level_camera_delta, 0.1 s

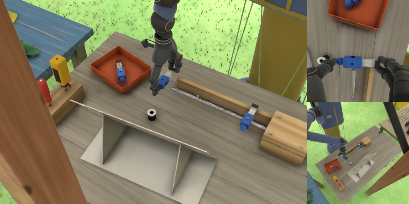R 6 959 931, 2 100 1, 53 -2 85, 113, tips 0 -72 177, 15 66 178, -15 63 178. Camera 1043, -3 76 65, 100 4 0

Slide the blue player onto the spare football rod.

R504513498500500501485t500510501i500490501m500495500
